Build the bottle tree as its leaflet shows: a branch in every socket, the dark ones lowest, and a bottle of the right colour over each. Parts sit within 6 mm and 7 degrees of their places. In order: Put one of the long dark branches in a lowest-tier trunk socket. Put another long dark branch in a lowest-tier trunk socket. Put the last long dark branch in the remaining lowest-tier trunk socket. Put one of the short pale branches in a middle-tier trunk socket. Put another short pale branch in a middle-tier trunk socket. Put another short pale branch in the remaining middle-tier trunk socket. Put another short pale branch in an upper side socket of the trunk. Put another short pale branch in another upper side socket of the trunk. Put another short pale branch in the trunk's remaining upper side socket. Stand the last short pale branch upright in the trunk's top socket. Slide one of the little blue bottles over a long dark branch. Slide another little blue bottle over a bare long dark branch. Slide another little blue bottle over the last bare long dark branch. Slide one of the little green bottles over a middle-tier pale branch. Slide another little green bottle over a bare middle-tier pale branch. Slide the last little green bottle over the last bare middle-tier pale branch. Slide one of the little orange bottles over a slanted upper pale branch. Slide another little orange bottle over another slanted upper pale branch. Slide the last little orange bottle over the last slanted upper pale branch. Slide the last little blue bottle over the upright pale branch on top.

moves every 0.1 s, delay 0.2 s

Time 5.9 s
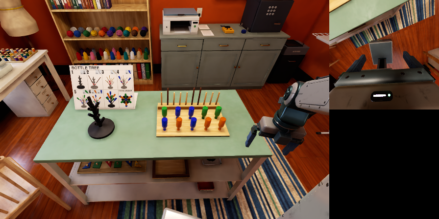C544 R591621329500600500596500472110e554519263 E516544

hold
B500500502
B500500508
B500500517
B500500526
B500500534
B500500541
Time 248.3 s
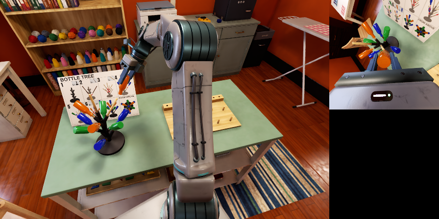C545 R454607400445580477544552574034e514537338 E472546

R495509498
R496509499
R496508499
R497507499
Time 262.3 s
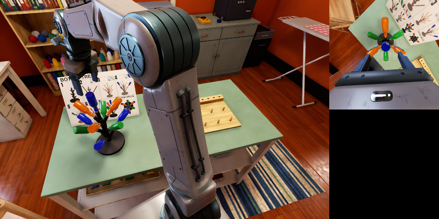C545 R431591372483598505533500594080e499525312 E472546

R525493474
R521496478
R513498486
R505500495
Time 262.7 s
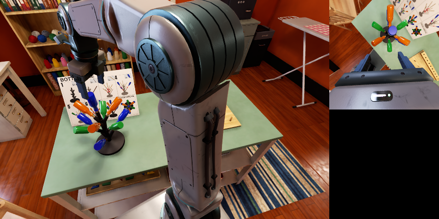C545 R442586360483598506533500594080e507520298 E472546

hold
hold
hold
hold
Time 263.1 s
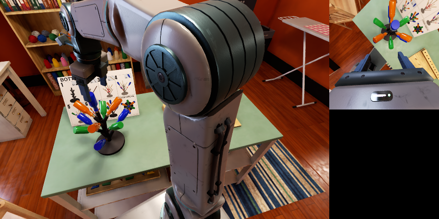C545 R444586357484598505533500594080e510519293 E472546

hold
hold
hold
hold
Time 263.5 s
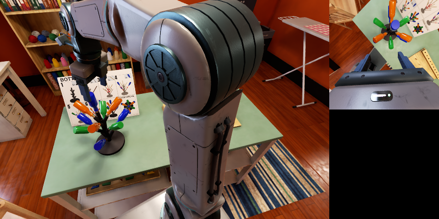C545 R444586357484599505533500594080e510519293 E472546

hold
hold
hold
hold
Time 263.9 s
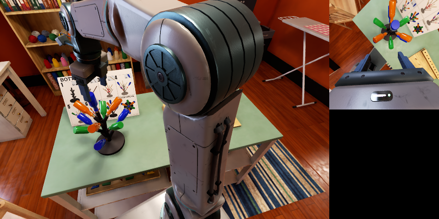C545 R444586357484599505533500594080e510519293 E472546

done
